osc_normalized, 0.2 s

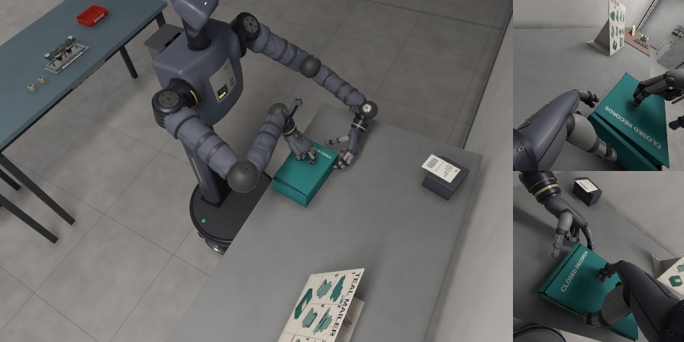R 419 21 105, -11 7 -99, 98 -13 -12, 71, tips 15 5 124, 23 91 125, 6 91 125, -10 40 66, -21 39 60. L 515 102 61, -67 -49 -56, -67 72 17, 96, tips 15 7 124, 24 -105 124, 6 -101 126, -10 -40 66, -22 -39 59. Base. Camera 805 -760 1255, -36 45 -82, 86 51 -10

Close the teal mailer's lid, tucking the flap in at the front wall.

[0.000, 0.000, 0.000, 0.000, 0.000, 0.000, -0.48, -0.001, -0.009, 0.000, 0.000, 0.000, 0.000, 0.000, 0.000, 0.000, 0.000, 0.000, 0.000, 0.000, 0.000, 0.000, 0.000, 0.000, 0.000, 0.000, 0.000, 0.000, -0.97, 0.000, 0.000, 0.000, -0.006, 0.007, 0.005, 0.000, 0.000, 0.000, 0.000, 0.000, 0.000, 0.000, 0.000, 0.000, 0.000, 0.000, 0.000]
